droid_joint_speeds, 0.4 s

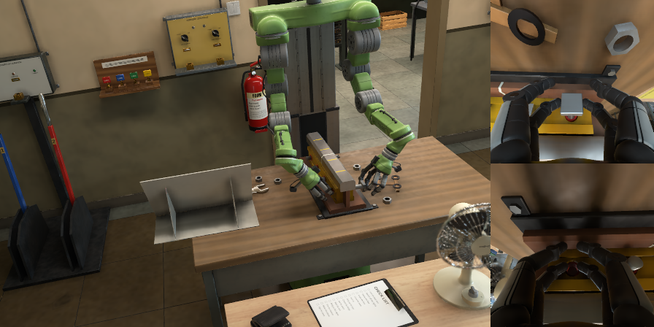R joints 10 -21 48 68 81 -124 -141, 435 -106 60, 1 62 -79, -100 1 0, 13, tips 18 -14 147, 18 14 147, -18 15 147, -18 -15 146. L joints 2 -28 65 53 71 -112 -145, 438 66 54, 0 -57 -82, 100 0 0, 51, tips 18 33 146, 18 -34 147, -18 -23 146, -18 23 146. Torso joints 770. Base. Camera 1933 -592 1099, -87 10 -48, 18 98 -12

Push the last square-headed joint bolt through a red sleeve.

[0.00, 0.00, 0.00, 0.00, 0.00, 0.00, 0.00, 0.90, 0.000, 0.000, 0.000, 0.000, 0.000, 0.000, 0.000, 0.000, 0.000, 0.000, 0.000, 0.000, -0.11, -0.05, 0.03, 0.07, -0.03, 0.08, 0.06, 0.60, 0.000, 0.000, 0.000, 0.000, 0.000, 0.000, 0.000, 0.000, 0.000, 0.000, 0.000, 0.000, 0.000, 0.000, 0.000, 0.000]
